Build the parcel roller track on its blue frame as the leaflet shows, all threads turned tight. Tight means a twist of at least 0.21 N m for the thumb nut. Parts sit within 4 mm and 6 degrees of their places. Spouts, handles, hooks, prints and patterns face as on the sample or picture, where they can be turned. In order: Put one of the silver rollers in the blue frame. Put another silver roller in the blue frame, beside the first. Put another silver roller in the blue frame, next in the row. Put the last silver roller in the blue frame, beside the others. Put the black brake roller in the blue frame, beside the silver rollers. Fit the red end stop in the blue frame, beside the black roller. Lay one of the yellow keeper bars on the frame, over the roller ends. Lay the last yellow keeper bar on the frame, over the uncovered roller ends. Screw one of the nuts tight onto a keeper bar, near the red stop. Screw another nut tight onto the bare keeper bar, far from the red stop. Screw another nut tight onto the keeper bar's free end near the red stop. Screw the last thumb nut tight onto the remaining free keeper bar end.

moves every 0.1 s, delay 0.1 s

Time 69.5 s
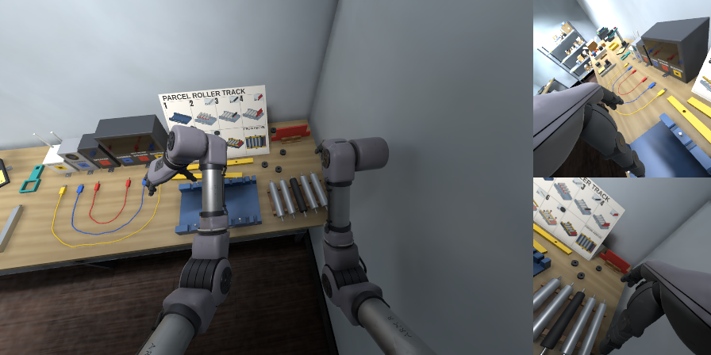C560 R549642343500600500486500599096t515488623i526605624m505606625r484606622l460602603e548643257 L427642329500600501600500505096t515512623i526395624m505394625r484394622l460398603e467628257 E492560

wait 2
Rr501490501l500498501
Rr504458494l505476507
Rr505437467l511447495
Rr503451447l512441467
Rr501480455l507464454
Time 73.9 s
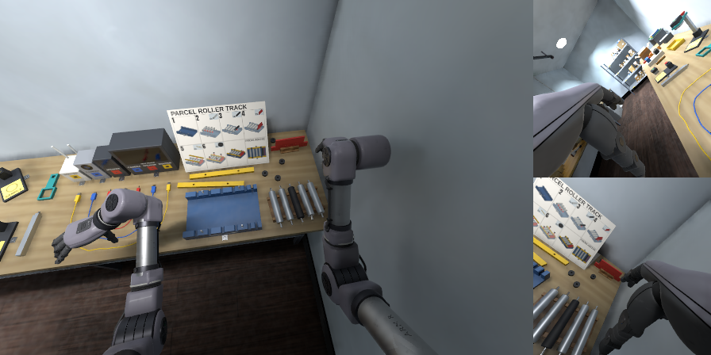C560 R550637344500600500486500599096t515488623i526605624m505606625r489540566l473537560e550639258 L369655284467589470588541524096t515512623i526395624m505394625r484394622l460398603e430643230 E492560

R500480500e500479499 L500480500e500479500
R500479500e500478500 L500479500e500478500
R500481500e500479499 L500481500e500479500
R500485500e501481497 L500485500e501479499
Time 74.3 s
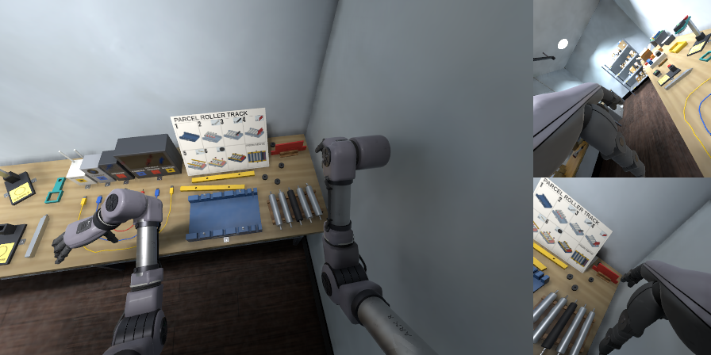C560 R545639344500600500486500599096t515488623i526605624m505606625r489540566l473537560e544641258 L364657284467589469588541524096t515512623i526395624m505394625r484394622l460398603e425645230 E492560

R500493500e501489497 L500493500e501488499
hold
hold
hold
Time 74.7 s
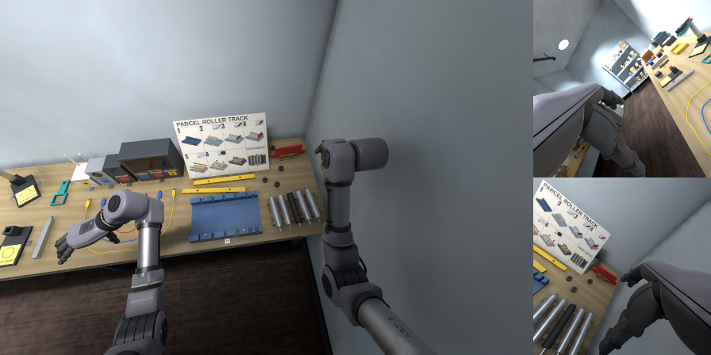C560 R547641343500600500485500599096t515488623i526605624m505606625r489540566l473537560e547642256 L366659283467589469588541524096t515512623i526395624m505394625r484394622l460398603e428646229 E492560

hold
hold
B501504505
B504513516
B508526532
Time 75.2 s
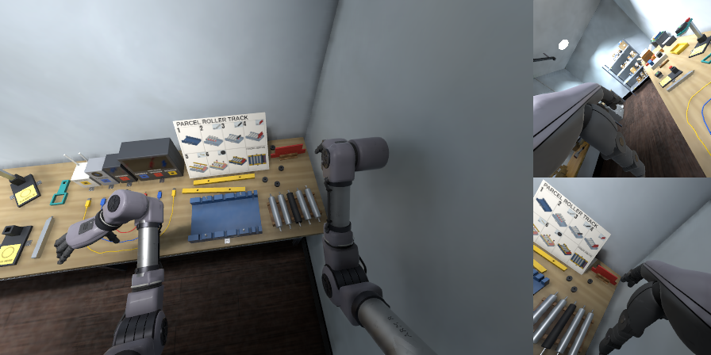C560 R547641344500600500485500599096t515488623i526605624m505606625r489540566l473537560e547641257 L366659283467589469588541524096t515512623i526395624m505394625r484394622l460398603e428646229 E492560

B511538546
B513548558
B515555567
B516561574
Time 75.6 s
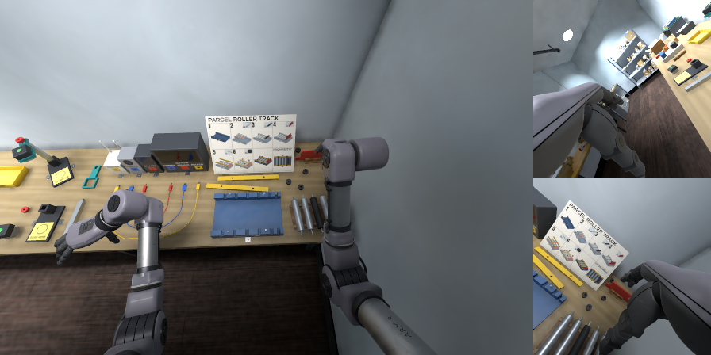C560 R542640344500600500483500599096t515488623i526605624m505606625r489540566l473537560e544641257 L363658279468589469587541526096t515512623i526395624m505394625r484394622l460398603e426645226 E492560

B516562576
L500500499499500500500 B516560574
B515556570
B513549560
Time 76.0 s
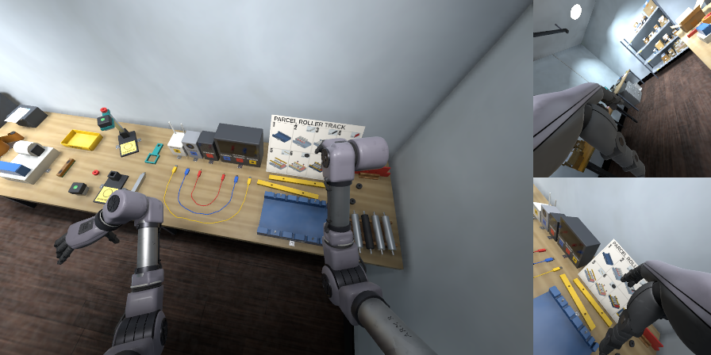C560 R541638346500600500483500599096t515488623i526605624m505606625r489540566l473537560e543638259 L361656282468589469588541526096t515512623i526395624m505394625r484394622l460398603e424642229 E492560

B511540549
B508529536
B505517522
hold
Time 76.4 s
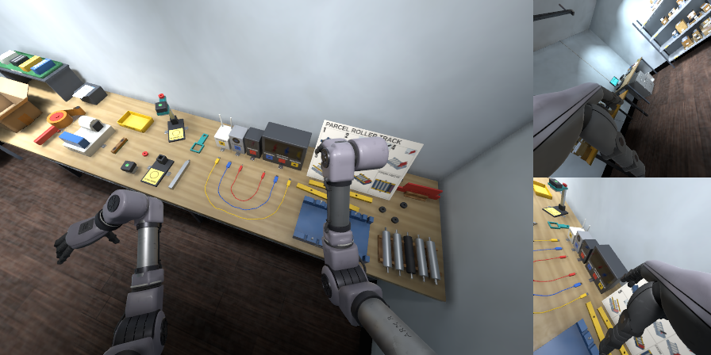C561 R543640344500600500484500599096t515488623i526605624m505606625r489540566l473537560e545640257 L363657280467589468588541525096t515512623i526395624m505394625r484394622l460398603e426644227 E492560

hold
hold
hold
hold
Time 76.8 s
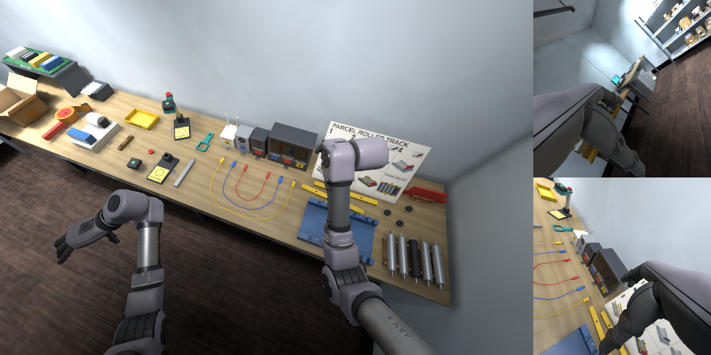C560 R550642348500600500485500599096t515488623i526605624m505606625r489540566l473537560e550643261 L370660287467589469588541524096t515512623i526395624m505394625r484394622l460398603e431647233 E492560

hold
hold
E487502
E461506
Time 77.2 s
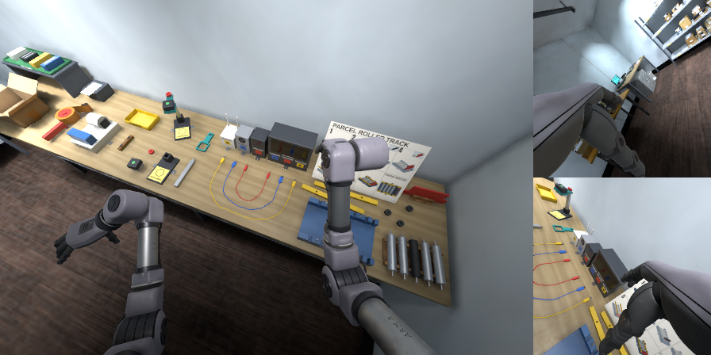C560 R550642348500600500485500599096t515488623i526605624m505606625r489540566l473537560e550643261 L369660287467589469588541524096t515512623i526395624m505394625r484394622l460398603e431647233 E492560

E426511
E393516
E371520
E364521
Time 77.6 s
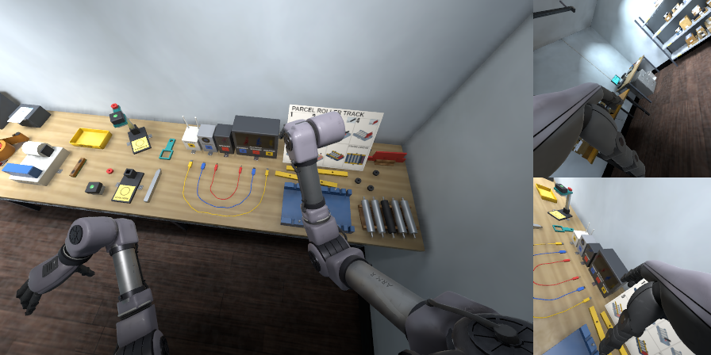C562 R519639355500600500462500593096t515488623i526605624m505606625r489540566l473537560e539640271 L357657254475589462580541544096t515512623i526395624m505394625r484394622l460398603e430644216 E474563

E373520
E397516
E434510
hold
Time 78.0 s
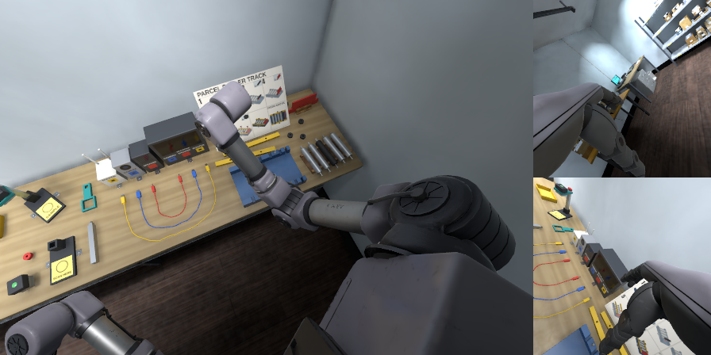C567 R458640346500600500420500560096t515488623i526605624m505606625r489540566l473537560e519641285 L372658176498589455546541579096t515512623i526395624m505394625r484394622l460398603e454645181 E445567

hold
hold
hold
hold
hold
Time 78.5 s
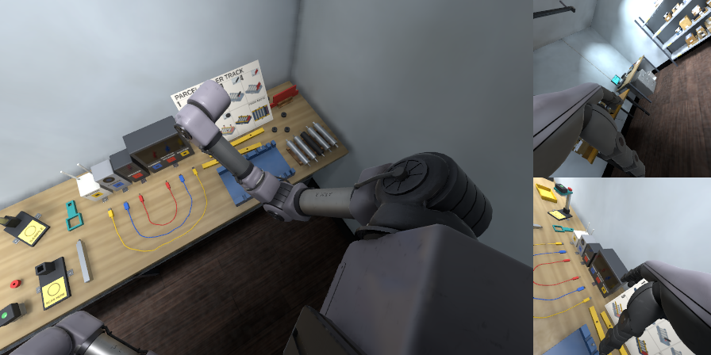C568 R447644342500600500413500550096t515488623i526605624m505606625r489540566l473537560e514645288 L381662163504589455536541584096t515512623i526395624m505394625r484394622l460398603e462649177 E440568

R508506503500505501500t500501500i500499500m500499500
R517512506501510501500t500504501i500496501m500495500
R529521509502517502500t500507501i499493501m500492500
R537527511502522502500t500509501i499491501m500490500
R542531513502525502500t500510500i499490500m500490500
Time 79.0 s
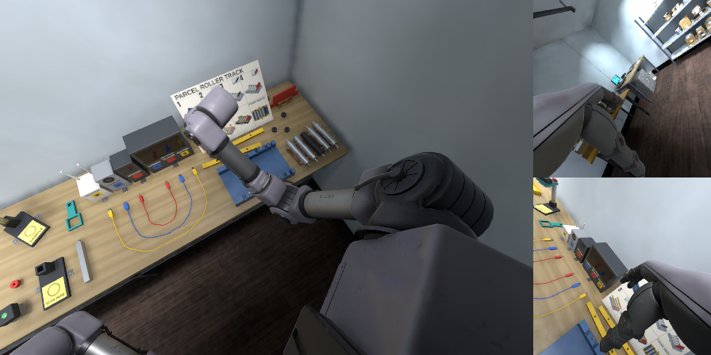C568 R453649344498600502421498561094t515492624i525601625m505601625r489540566l473537560e521649286 L381662163504589455536541584096t515512623i526395624m505394625r484394622l460398603e462649177 E440568

R543530514503525502500t500511500i499490500m500490500
R543531514503526502500t500511500i499490500m500490500
R544532514504527501500t500511500i499490500m500489500
R544532514504527501500t500511500i499490500m500489500
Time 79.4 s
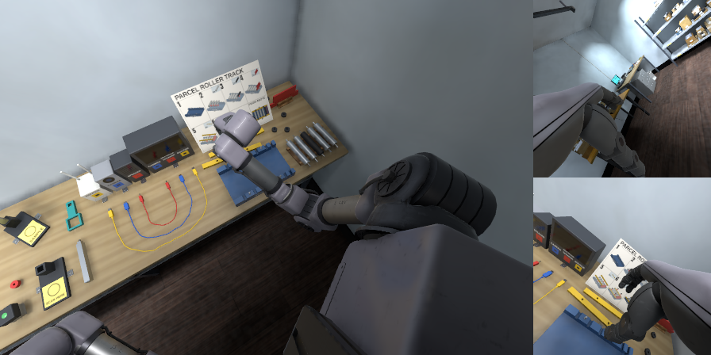C568 R470661350496600506448493585067t515506624i524587626m505588625r489540566l473537560e539655282 L381662163504589455536541584096t515512623i526395624m505394625r484394622l460398603e462649177 E440568

R543532514504526501500t500511500i499490500m500489500
R542531514504526500500t500503500i500499500m500498500
R543532514504526500500t501515497i499493498m500493498r500500498l500500498
R543532514504526500500t500499500i500496500m500497500r500500499l500501500
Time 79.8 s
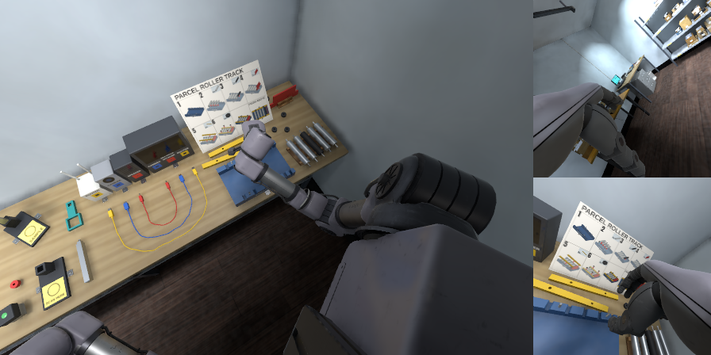C568 R489675356498599513484487598044t515517624i523576626m505576625r489540566l473537560e555658279 L381662163504589455536541584096t515512623i526395624m505394625r484394622l460398603e462649177 E440568

R543531515504526500500t499501500i500497500r500500501l500500501
R542531515504527499500t500508499i500495499m500496499r500500499l500500499
R542531514503527499500t500500501i500501500m500500501r500500501l500499500
R542531514503526498500t500498501i500501501m500501501
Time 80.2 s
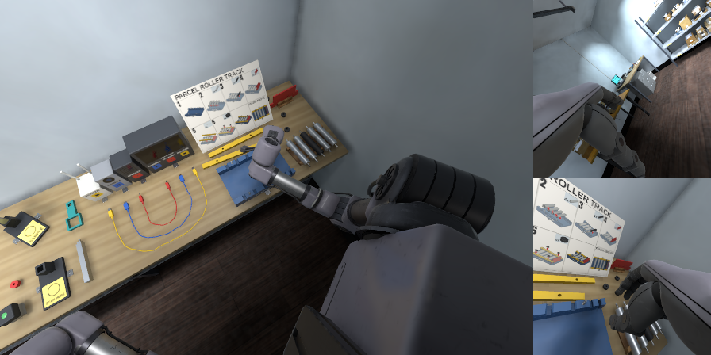C568 R507688363504598518522482596034t515523624i523571625m505572625r489540566l473538559e565657282 L381662163504589455536541584096t515512623i526395624m505394625r484394622l460398603e462649177 E440568

R542531514503526498500m500502501r500500501l500500501
R542532515504527498500
R541532515503526498500t500499500
R539534514503525497500
